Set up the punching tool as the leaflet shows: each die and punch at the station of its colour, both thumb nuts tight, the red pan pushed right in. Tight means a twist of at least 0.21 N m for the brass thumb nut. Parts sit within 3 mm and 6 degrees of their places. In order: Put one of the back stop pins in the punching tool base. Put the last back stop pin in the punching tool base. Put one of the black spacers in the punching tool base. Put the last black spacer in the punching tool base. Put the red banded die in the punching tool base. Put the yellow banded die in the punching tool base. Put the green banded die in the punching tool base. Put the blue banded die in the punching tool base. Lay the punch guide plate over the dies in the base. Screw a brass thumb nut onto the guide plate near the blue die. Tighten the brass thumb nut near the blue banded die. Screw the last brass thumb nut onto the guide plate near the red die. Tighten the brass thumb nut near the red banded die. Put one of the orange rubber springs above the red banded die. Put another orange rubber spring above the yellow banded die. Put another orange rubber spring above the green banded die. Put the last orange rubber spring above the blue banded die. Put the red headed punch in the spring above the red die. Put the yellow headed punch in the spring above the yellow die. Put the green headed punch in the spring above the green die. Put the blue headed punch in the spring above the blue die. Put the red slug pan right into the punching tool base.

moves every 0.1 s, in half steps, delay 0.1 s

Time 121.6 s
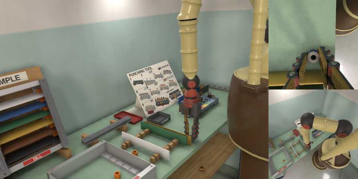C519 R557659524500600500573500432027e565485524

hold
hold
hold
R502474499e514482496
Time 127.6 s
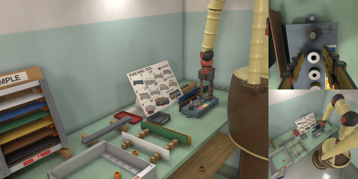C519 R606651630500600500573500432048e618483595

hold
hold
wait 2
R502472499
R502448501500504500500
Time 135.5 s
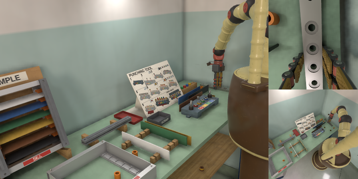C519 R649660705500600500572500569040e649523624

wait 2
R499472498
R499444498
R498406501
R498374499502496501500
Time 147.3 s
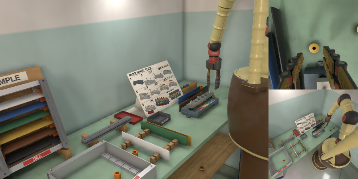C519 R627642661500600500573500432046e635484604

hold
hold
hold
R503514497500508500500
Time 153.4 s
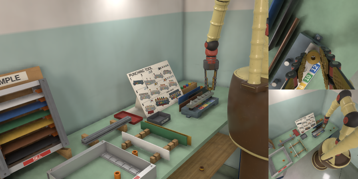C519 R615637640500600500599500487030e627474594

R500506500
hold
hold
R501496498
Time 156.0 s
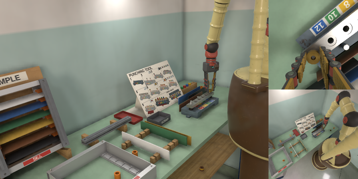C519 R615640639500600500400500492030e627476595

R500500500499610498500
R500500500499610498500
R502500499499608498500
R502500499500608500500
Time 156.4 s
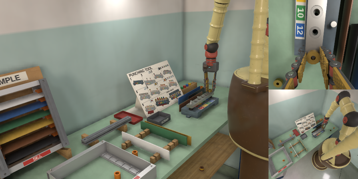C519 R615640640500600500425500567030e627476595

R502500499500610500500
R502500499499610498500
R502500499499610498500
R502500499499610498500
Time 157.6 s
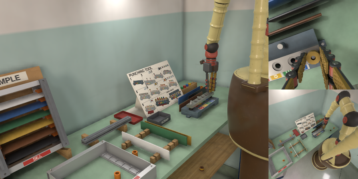C519 R615640640500600500587500550030e627476596

hold
hold
hold
hold
hold
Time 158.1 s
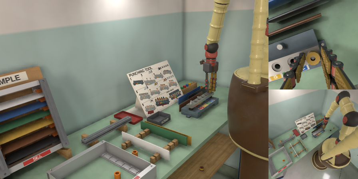C519 R615641640500600500587500550040e627477596

hold
R501496496
hold
hold
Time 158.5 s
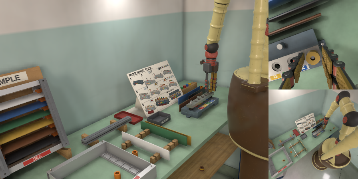C519 R615641640500600500587500550041e627477596

hold
R501498498500478500500
R501496498500454500500
R499496498500426500500
R499496498500402500500
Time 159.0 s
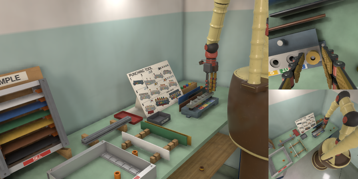C519 R615641640500600500577500563040e627477596

R501498498500390500500
R501496498501390502500
R501496498501390502500
R501496498501388502500
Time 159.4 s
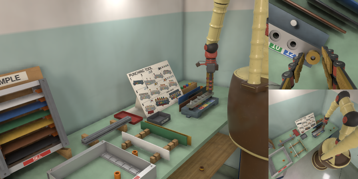C519 R615641640500600500511500599040e627477596

R501496498500388500500
R502496499500390500500
R500496500501390502500
R499496498501390502500
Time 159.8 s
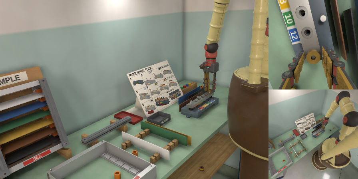C519 R615640640500600500434500576040e627476595

R501496498500388500500
R501498498500388500500
R502498499500390500500
R502496499501390502500
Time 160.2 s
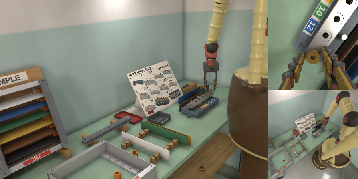C519 R615640640500600500400500503040e627476595

R501496498501390502500
R501496498500390500500
R501496498500388500500
R500496500501388502500
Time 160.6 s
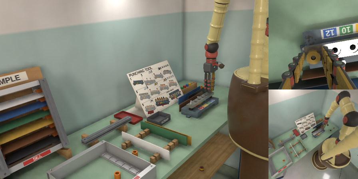C519 R615640640500600500430500429040e627476595

R502496499501390502500
R502496499500390500500
R501496498502388499500
R499498498501388502500
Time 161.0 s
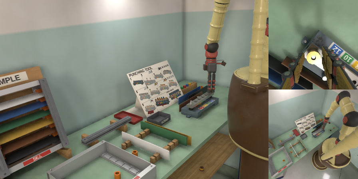C519 R616640640500600500505500400040e627476595

R499498498501390502500
R502496499501390502500
R501496498500390500500
R501496498500394500500
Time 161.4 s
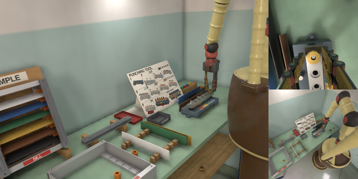C519 R615640640500600500577500436040e627476595

R499496498501414502500
R500496500501438502500
R501498498500468500500
R501498498500490500500
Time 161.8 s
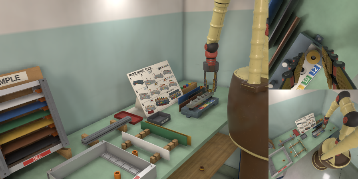C519 R615640640500600500600500495040e627476595

hold
hold
R501496498500500500460
hold
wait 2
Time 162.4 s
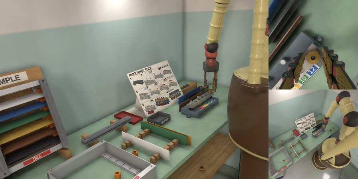C519 R615640640500600500600500500041e627476595

hold
hold
hold
hold
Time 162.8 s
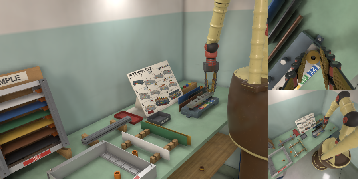C519 R615640640500600500600500500031e627476595

hold
hold
R502498499502522499500
R502498499502548499500
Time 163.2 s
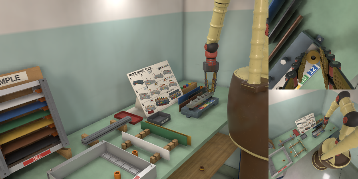C519 R615640640500600500600500500030e627476595

R502498499500576500500
R502498499500598500500
R501498498499608498500
R501498498499610498500
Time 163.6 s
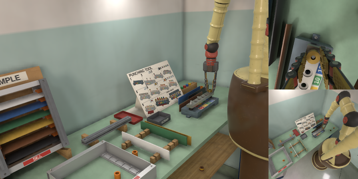C519 R615640640500600500587500450030e627476595

R501498498499612498500
R501498498499612498500
R501498498499610498500
R502498499500610500500
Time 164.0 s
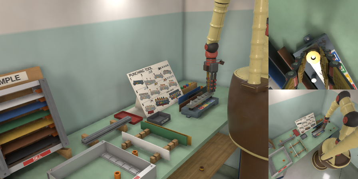C519 R615640640500600500522500402030e627476595

R500498500500612500500
R500498500500612500500
R500498500500612500500
R500498500500612500500
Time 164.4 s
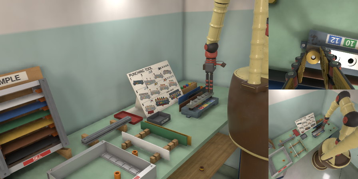C519 R615640640500600500443500418030e627476595

R500498500500612500500
R500498500500612500500
R500498500500610500500
R500498500500610500500
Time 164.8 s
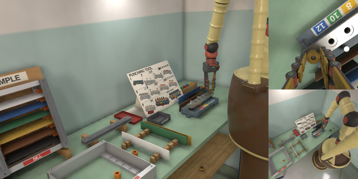C519 R615640640500600500401500487030e627476595

R500498500499612498500
R500498500499612498500
R500498500501612498500
R502498499501612498500
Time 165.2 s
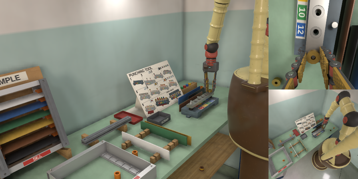C519 R615640640500600500423500564030e627477595

R502498499500610500500
R502498499500610500500
R502498499499612498500
R502498499499612498500
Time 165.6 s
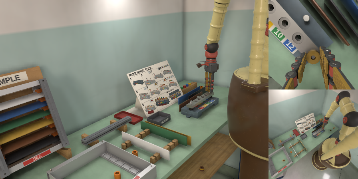C519 R615640640500600500495500600030e627476595

R502498499500610500500
R502498499500606500500
R502498499500586500500
R502498499500562500500
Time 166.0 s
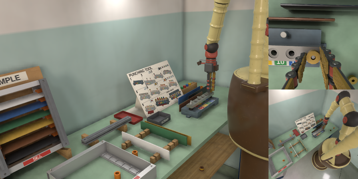C519 R615640640500600500569500572030e627476595

R502498499500534500500
hold
hold
R502496499500498500510
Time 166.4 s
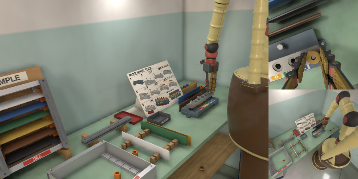C519 R615640640500600500587500549030e627476596

hold
hold
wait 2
R501498498
hold
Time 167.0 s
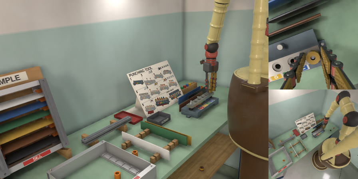C519 R615640640500600500587500549039e627476595

hold
hold
R501496498500478500500
R501496498500454500500
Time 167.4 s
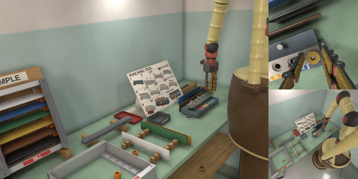C519 R615640640500600500586500551041e627476596

R499496498500426500500
R499498498500402500500
R501498498501390502500
R501498498501390502500
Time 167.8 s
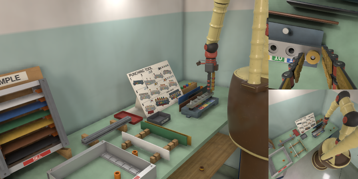C519 R615640640500600500542500591040e627477595

R501496498500390500500
R501496498500388500500
R502496499501388502500
R502496499501390502500
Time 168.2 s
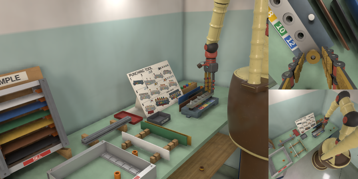C519 R615640640500600500461500592040e627477595

R501496498500390500500
R499498498500390500500
R499498498501390502500
R501498498501388502500
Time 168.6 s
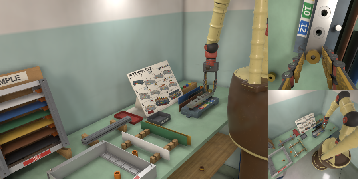C519 R615641640500600500406500534040e627477595

R501496498500388500500
R502496499500390500500
R502496499500390500500
R501498498501390502500
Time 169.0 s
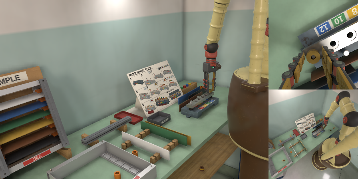C519 R615640640500600500411500454040e627477595

R501498498501388502500
R502496499500388500500
R502496499500390500500
R499496498501390502500
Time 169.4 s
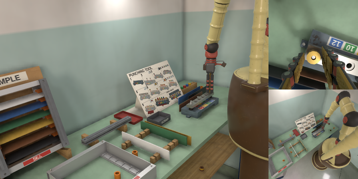C519 R615640640500600500474500403040e627477595

R499498498501390502500
R501496498501388502500
R501496498500388500500
R502496499502390499500
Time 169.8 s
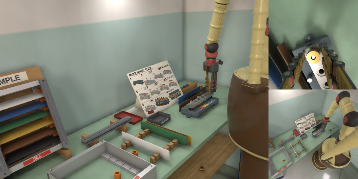C519 R615640640500600500553500415040e627477595

R500498500501390502500
R499498498501394502500
R501498498500414500500
R501496498500438500500
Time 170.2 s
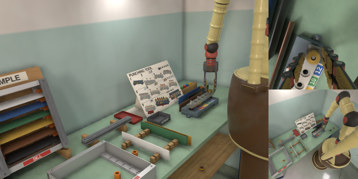C519 R615640640500600500598500478040e627477595

R501496498500468500500
hold
hold
hold
R499498498501500502460
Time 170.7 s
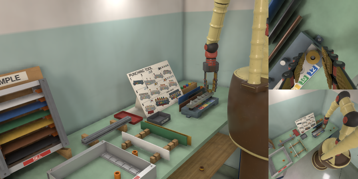C519 R615640640500600500600500499041e627477595

hold
R501496498500500500500
hold
hold
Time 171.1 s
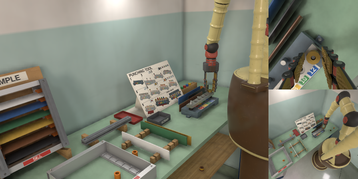C519 R615640640500600500600500499039e627477595

hold
hold
hold
hold
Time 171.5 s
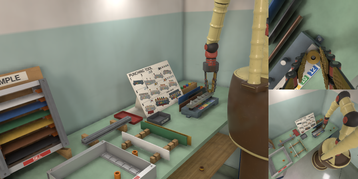C519 R615640640500600500600500499030e627477595

hold
R501498498500520500500
R501498498500546500500
R501498498500576500500
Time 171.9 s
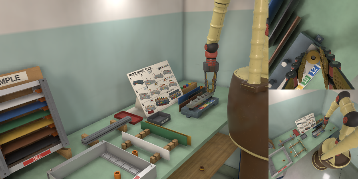C519 R615640640500600500599500488030e627477595

R501498498499598498500
R501498498499608498500
R501498498499610498500
R501498498499612498500
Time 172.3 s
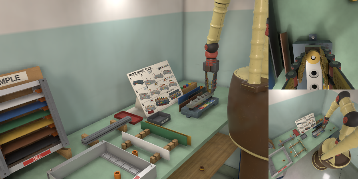C519 R615640640500600500567500426030e627477595

R501498498499612498500
R499498498500610500500
R499498498500610500500
R500498500500612500500
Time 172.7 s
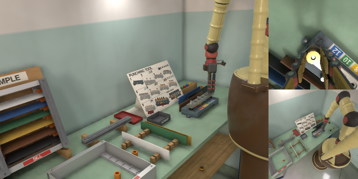C519 R615640640500600501491501400030e627476595

R500498500500612500500
R500498500500612500500
R500498500500610500500
R500498500500610500500
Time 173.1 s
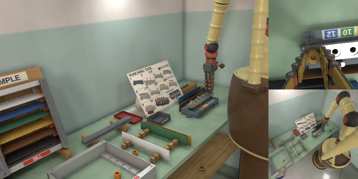C519 R615640639500600500420500440030e627477595

R500498500500612500500
R500498500500612500500
R500498500500610500500
R500498500500610500500
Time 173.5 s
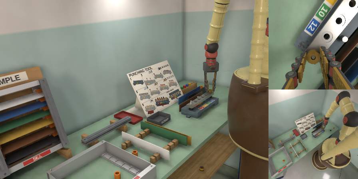C519 R615641639500600500402500518030e627477595

R500498500499612498500
R500498500499612498500
R502498499499610498500
R502498499499610498500
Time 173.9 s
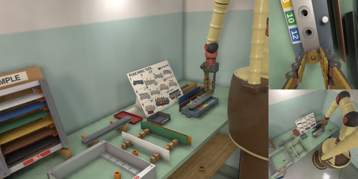C519 R615641640500600500446500584030e627477595

R502498499499610498500
R502498499499610498500
R502498499500612500500
R502498499500612500500
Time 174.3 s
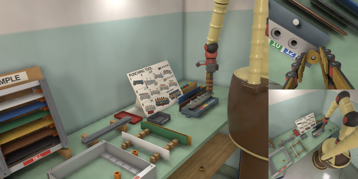C519 R615641640500600500525500597030e627477595

R502498499499606498500
R502498499499586498500
R502498499500562500500
R502498499502532499500
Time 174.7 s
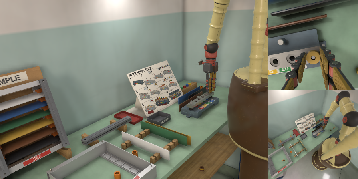C519 R615641640500600500582500557030e627477596

R502498499502510499500
hold
hold
R502498499500500500510
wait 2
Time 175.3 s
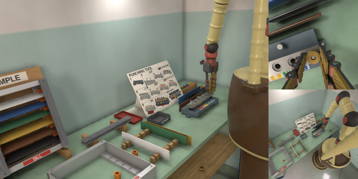C519 R615641640500600500587500549030e627477596

hold
hold
hold
hold
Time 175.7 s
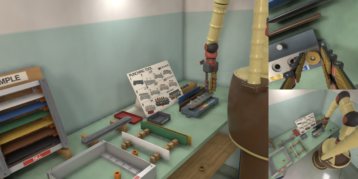C519 R615641640500600500587500549040e627477596

R501496496
hold
hold
hold
R501498498500478500500
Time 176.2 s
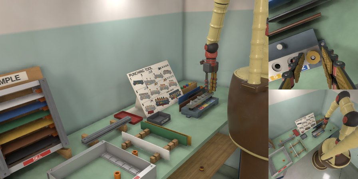C519 R615641640500600500587500550040e627477596

R501498498500452500500
R499496498500424500500
R499496498501402502500
R502496499501392502500
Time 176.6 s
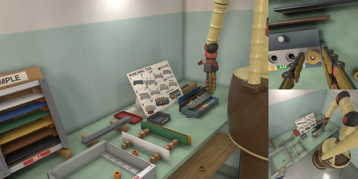C519 R615641640500600500566500575040e627477596

R501498498501390502500
R501496498500390500500
R501496498500390500500
R500496500501388502500
